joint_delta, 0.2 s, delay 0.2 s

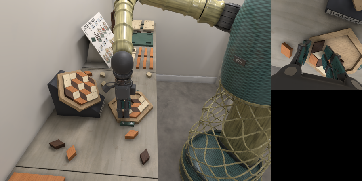R joints 107 35 60 108 98 67 -84, 704 -97 49, 0 0 -100, -48 -88 0, 45. Torso joints 601. Base. Camera 900 472 584, -33 -74 -58, -92 40 0

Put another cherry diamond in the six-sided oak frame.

R502443520473524508526500 B500500500
